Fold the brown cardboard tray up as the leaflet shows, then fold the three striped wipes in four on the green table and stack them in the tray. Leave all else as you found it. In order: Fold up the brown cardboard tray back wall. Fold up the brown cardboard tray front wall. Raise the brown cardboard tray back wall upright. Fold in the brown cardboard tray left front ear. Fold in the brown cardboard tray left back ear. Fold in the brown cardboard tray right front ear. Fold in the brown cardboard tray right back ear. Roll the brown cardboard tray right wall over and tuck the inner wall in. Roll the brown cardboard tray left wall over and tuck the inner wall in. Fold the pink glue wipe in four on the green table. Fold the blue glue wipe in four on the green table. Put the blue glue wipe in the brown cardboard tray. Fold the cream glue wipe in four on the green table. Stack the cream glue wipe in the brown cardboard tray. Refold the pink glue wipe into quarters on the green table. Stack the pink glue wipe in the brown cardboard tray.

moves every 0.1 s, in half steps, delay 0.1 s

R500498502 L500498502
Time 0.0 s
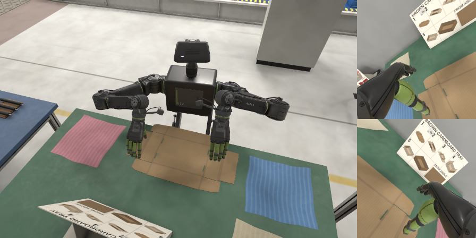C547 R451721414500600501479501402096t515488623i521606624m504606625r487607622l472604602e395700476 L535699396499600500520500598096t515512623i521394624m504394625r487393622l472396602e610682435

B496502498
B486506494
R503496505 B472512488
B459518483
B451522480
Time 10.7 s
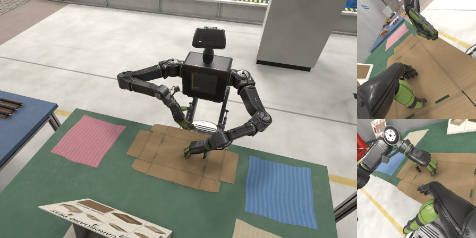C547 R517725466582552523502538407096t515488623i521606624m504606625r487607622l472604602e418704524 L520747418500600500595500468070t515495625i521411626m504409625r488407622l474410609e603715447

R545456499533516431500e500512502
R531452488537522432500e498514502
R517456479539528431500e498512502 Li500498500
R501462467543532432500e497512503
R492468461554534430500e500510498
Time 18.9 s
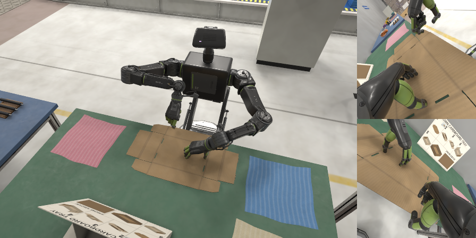C547 R493741466500600500469500405025t516519606i517575608m506544574r490540566l478539560e428686514 L520747418499600500595501468073t515497625i521410626m504408625r488407622l474410609e603714447

R499508504490480500500
R499510504488474499500
R497512505488472499500e476516534
R497514503487472501500
R499514504487472501500
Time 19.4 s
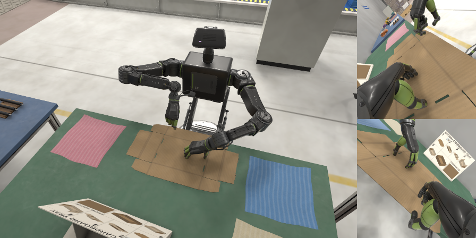C547 R492744467501600490490490401025t516519606i517575608m506544574r490540566l478539560e422690520 L520747418499600500595501468073t515497625i521410626m504408625r488407622l474410609e603714447

R499514506488472499500
R497512503488472499500
R497512503488472499500
R499514504488472499500
R499518504486474499500
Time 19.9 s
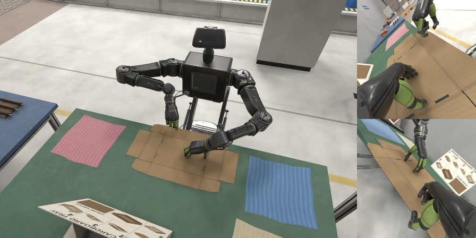C547 R492748467504598479516479404025t516519606i517575608m506544574r490540566l478539560e416697530 L520747418499600500595501468073t515497625i521410626m504408625r488407622l474410609e603714447

R502520500486474497500
R504522501487474495500
R504520501489480496500
R502514500491486496500
R500506498
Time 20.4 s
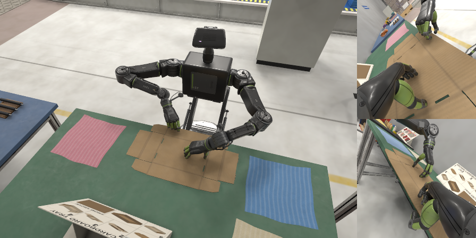C547 R493753467512595470536467413025t516519606i517575608m506544574r490540566l478539560e412705540 L520747418499600500595501468073t515497625i521410626m504408625r488407622l474410609e603714447

R499502496498498500500
R499498494
R498498491
R498498489
R498498489
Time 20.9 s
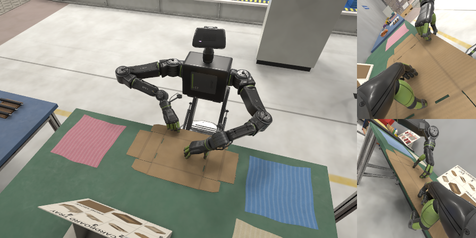C547 R492754465514594468538466414025t516519606i517575608m506544574r490540566l478539560e411706541 L520747418499600500595501468073t515497625i521410626m504408625r488407622l474410609e603714447

R498496489
R496494489
R498494491
R499494496t499501500
hold
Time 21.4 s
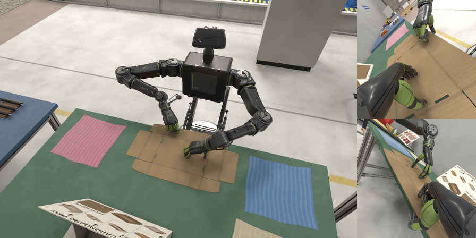C547 R491753463514594468538466414026t517519606i517575608m506544574r490540566l478539560e412706540 L520747418499600500595501468073t515497625i521410626m504408625r488407622l474410609e603714447

hold
hold
R500494498502502500500e501490496
R499490496504504501500e504482491
R499486496506508501500t500502499
R501482496506510501500
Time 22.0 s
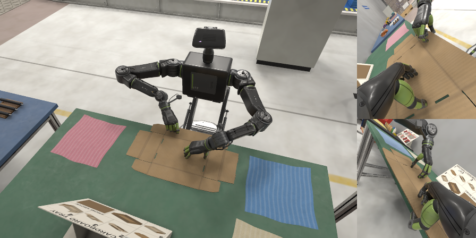C547 R491752462513594469536467413026t517519607i517575608m506544574r490540566l478539560e412704539 L520747418499600500595501469073t515497625i521410626m504408625r488407622l474410609e603714447

R501480496505508503500
R501478496505508503500
R501476496503508503500t500503498
R499478496504508501500 Lt500499500
R499478494506508501500
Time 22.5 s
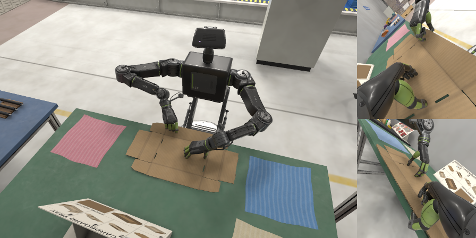C547 R490748461509596473529471409026t517518607i517575608m506544574r490540566l478539560e413700536 L520747418498600500595502469073t515497625i521410626m504408625r488407622l474410609e603714447

R500478492506508501500
R500478490503508503500t500502498 L503512503
R498478489503508503500 L503510503
R500482492504506501500
R500486492504504501500 Lt500501500
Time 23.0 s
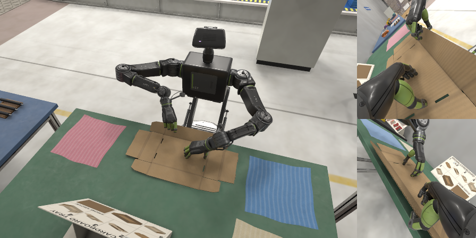C547 R489744460506597476523475406025t517519606i517575608m506544574r490540566l478539560e415697533 L520747418498600500595502469073t515497625i521409626m504407625r488407622l474410609e603714447

Rt500502498 Lt500502500i500498500
R502492498
Rt501502498
Lm500501501
Rt502501498 Li501498499
R502498500 Li501497499
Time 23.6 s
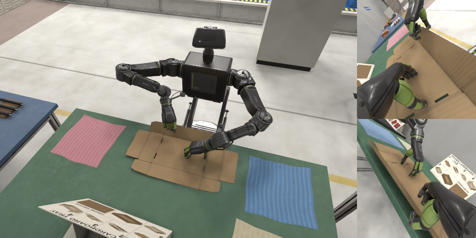C547 R488743459505597478521477405024t518520606i517575608m506544574r490540566l478539560e415696532 L520747418498600500595502469075t515498625i520409626m504407625r488407622l474410609e603714447

hold
Rt501500499 Li500499500
Li500501500
Rt501500499
L502512502t500500499
L502516502m500499501
Rt500500499 L503518503m500499502
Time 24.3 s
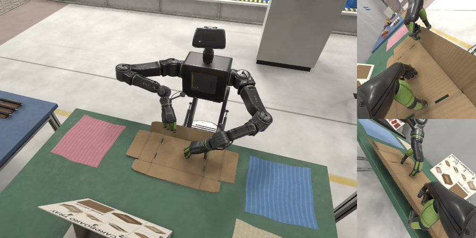C547 R488744459505597478521477405024t520520605i517575608m506544574r490540566l478539560e415696533 L520747418498600500595502468076t515499625i521407625m504409625r488407622l473409609e603714447

L503520503m500498502
Rt500500499 L503522503t500498500
hold
L503524503t500498501m500497502
hold
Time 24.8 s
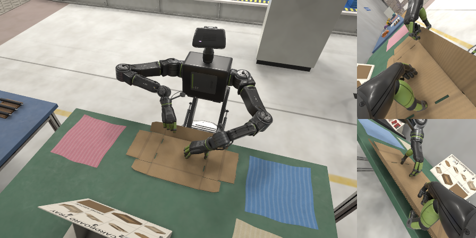C547 R488744459505597477521477405025t521519606i517575608m506544574r490540566l478539560e415696532 L520747418498600500595502469076t515500624i521407625m504409625r488407622l473409609e604715447

Rt499500499 Lt501498501
L504524501t501497501m500496502
hold
Lm500495501
Lm500495501l499497499
hold
R503498503500498500500 Lt501497500m500495501
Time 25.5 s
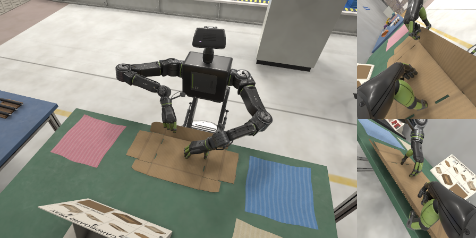C547 R488744459506597477521477405026t520519606i517575608m506544574r490540566l478539560e415696532 L520747418498600499595501469076t515499625i521407625m504409625r488407622l473409608e603714447

R503496503t500501498
R501490496502502502500
R498484489503508503500 Lm500494501
R497482487506510501500
R495482485506508499500
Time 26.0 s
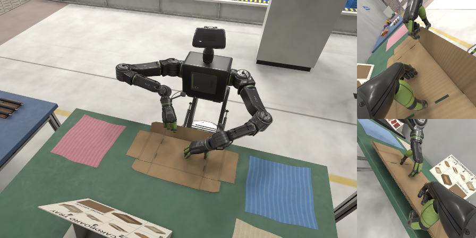C547 R488742458504597477520477405025t520519606i517575608m506544574r490540566l478539560e415695531 L520747418499600499595501469076t515499624i521407625m504408625r488407622l473407608e603714447

R493482484506508501500
R493484484506510501500
R494486482506510501500
R494488480506510501500
R494488480506508501500t499501498
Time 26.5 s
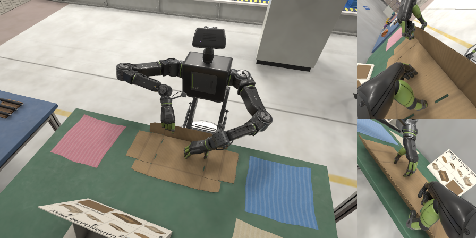C547 R486739455502598482512482402025t520519606i517575608m506544574r490540566l478539560e417692528 L520747418499600499595501469076t515498624i521407625m504408625r488407622l473407608e603714447

R494490480506508501500
R492492480506510501500
R492492480506510501500 Lt501498500
R495494485506506501500
R496496489504504501500
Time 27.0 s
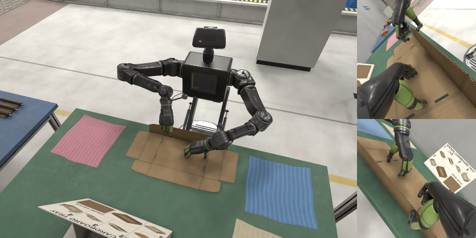C547 R484737450500599486504486401025t520519606i517575608m506544574r490540566l478539560e420690524 L520747418499600499595501469076t515498624i521407625m504408625r488407622l473407608e603714447

R497498493 Lm500494502
Rt499500499 Lt500499501
hold
L502526502
R499500496 Lm501494501
R497502493 Lt501500500
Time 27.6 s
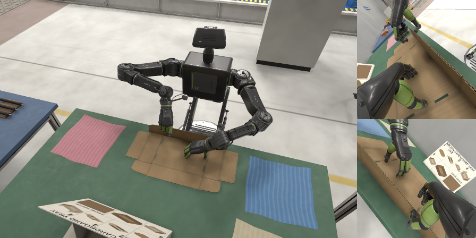C547 R484737449500599487502487401025t520519606i517575608m506544574r490540566l478539560e421689523 L520747418498600499595501469075t515498625i521407625m503408626r488407622l473407608e603714447

R498506489502502498500
R497508485
R496508483502504500500e506496491
R494508482504506501500
R492506480506508499500
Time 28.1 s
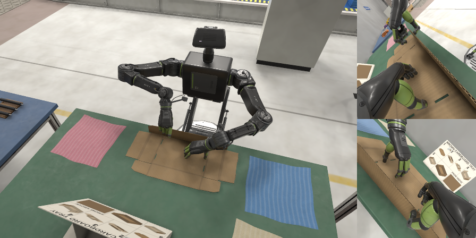C547 R484738447500599488500488401025t520519606i517575608m506544574r490540566l478539560e421689522 L520747418498600499595501469075t515498625i521407625m504408626r488407622l473407608e603714447

R490506479506508499500 Lm501494500
R490506479506510501500 Lt500501499
R490508479506510501500 Lm501493500
R492508480504508501500
R492508482502508500500
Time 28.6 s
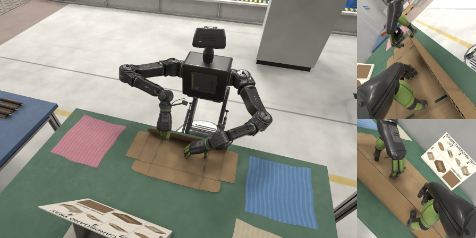C547 R482739442500600493493493401025t520519606i517575608m506544574r490540566l478539560e424688518 L520747418499600499595501469076t515499624i521407625m504408625r488407622l473407608e603714447

R491508484500510500500 Lt500500501
R491508486500508500500
R492506488502504500500
Lm501494502
Lt500501500
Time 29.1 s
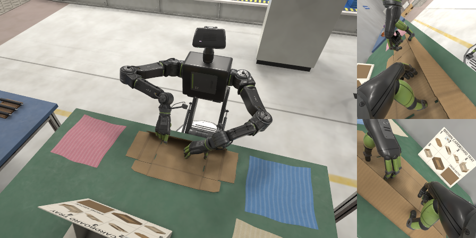C547 R480740439499600493487493401025t520519606i517575608m506544574r490540566l478539560e425689516 L520747418499600499595501469076t515498624i521407625m504407625r488407622l473407608e603714447

hold
Rt499500500
R498504500
R499504506500498500500 L503526503
R501502513500494500500
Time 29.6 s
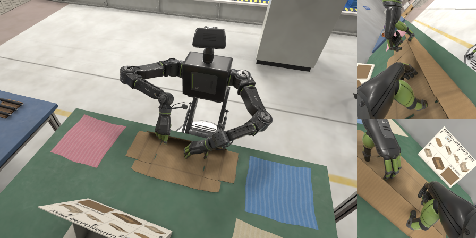C547 R480740439499600493487493401025t520519606i517575608m506544574r490540566l478539560e425689516 L520747418498600499595501469076t515498624i521407625m504407625r488407622l473407608e603714447

R504500519498490502500t500501500
R508496522498488502500
R509494524496488501500
R508490522496490499500e490492520
R506486518500496500500
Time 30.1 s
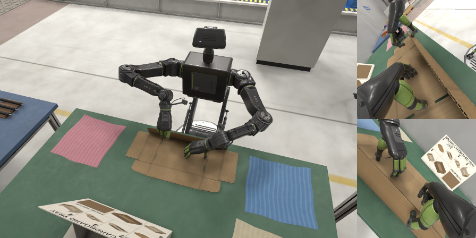C547 R482738444499599490496490401025t520519606i517575608m506544574r490540566l478539560e423689520 L520747418498600499595501469076t515498624i521407625m504407625r488407622l473407608e603715447

R503482513504504499500t499500499
R502478509508510500500 Lt499502500
R500476508510512500500
R501480506508510500500t499500500 Lm501495500
R501488504506506499500t498500501
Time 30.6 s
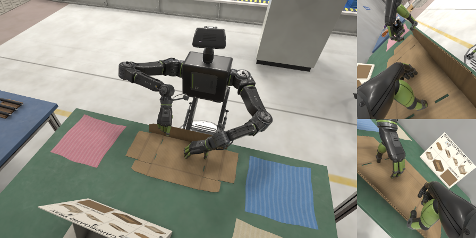C547 R483733448500600495490495401025t519519606i517575608m506544574r490540566l478539560e423685521 L520747418498600499595501469076t515499624i521407625m504407626r488407622l473407608e603714447

R500494502
Rt498500501
hold
Rt499500500 Lm501495501
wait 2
R500500498
Lm501495502
hold
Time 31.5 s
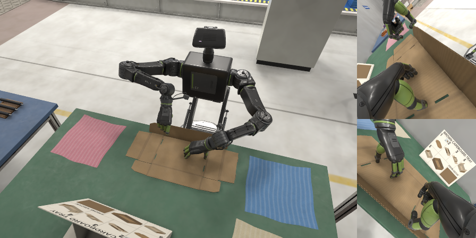C547 R483732448500600497489497401025t517519607i517575608m506544574r490540566l478539560e424684520 L520747418499600499595501469076t515499624i521407625m504407625r488407622l473407608e603714447

hold
R505500505498498502500
R510500512494494501500
R516500522492490500500 Lm500495501
R518500529490488500500 Lt499501500
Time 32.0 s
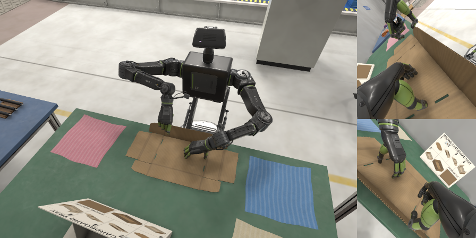C547 R484732450499600494492494401025t516519607i517575608m506544574r490540566l478539560e424684521 L520747418498600499595501469076t515499624i521407625m504407625r488407622l473407608e603714447

R518502529488486499500
R517508524490486500500
R513518515492490500500 Lt500501500
R507528508
R502532502498498500500
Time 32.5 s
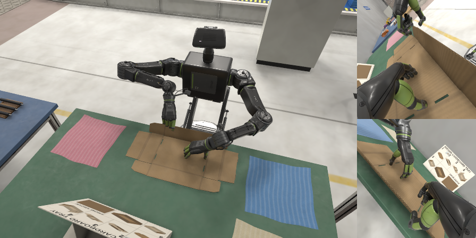C547 R488735456500599484502484401025t516519607i517575608m506544574r490540566l478539560e420687525 L520747418498600499595501469076t515499624i521407625m504407625r488407622l473407608e603714447

R502534500496496499500e496516501
R500528500
R500520500498498500500
R499508494500500500500
R498500489502502500500
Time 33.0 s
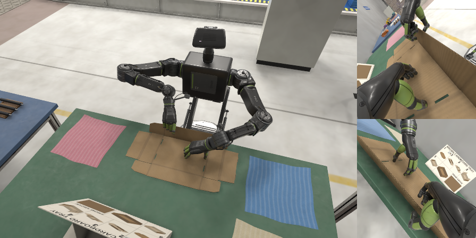C547 R488742456501598482504482402025t516519607i517575608m506544574r490540566l478539560e419691525 L520747418499600499595501469076t515499624i521407625m504407625r488407622l473407608e603714447

R495496485502504500500
R492494480502506500500
R492492478504508501500
R494488478504508499500
R492488478504508499500
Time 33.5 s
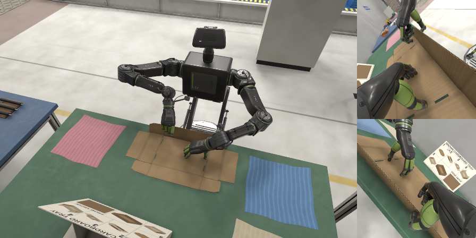C547 R487741451500599485499485401025t517519607i517575608m506544574r490540566l478539560e421690522 L520747418499600499595501469076t515499624i521407625m504407625r488407622l473407608e603714447

R492490478504508501500 Lm501495501
R492492478504508501500
R493494476504508501500t500501499
R491496476504508499500
R491498476504508499500
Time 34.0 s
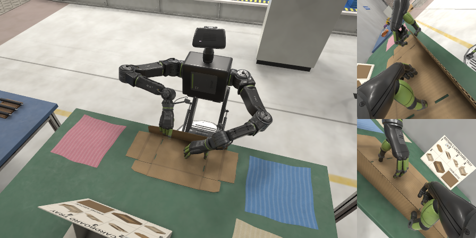C547 R484739446499599489492489401026t517518607i517575608m506544574r490540566l478539560e423689519 L520747418499600499595501469076t515499624i521407625m504407625r488407622l473407608e603714447

R491502476504508501500e511490488
R491504476504508501500e511490488
R492504478502508500500t499502498e509500488
R492506478502506500500e507506487
R493510476e506506489
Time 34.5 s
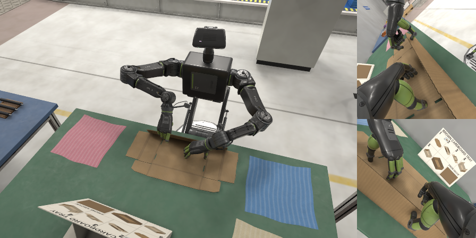C547 R482740440499600492485492402026t517519606i517575608m506544574r490540566l478539560e426688516 L520747418499600499595501469076t515499624i521407625m504407625r488407622l473407608e603714447

R493512476
R492512478t499502499
R492514480
R494518482
R494520482 Lm501496501
